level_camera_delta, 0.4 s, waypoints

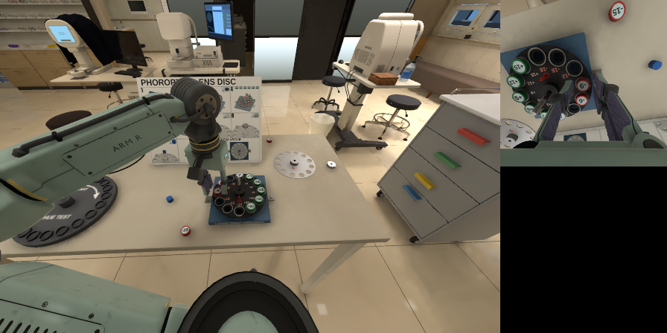R -98 369 303, 0 100 0, -98 0 18, 35. Base. Camera 434, 0 69 72, 100 0 0

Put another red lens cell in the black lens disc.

R455492438500564500500 B500500500
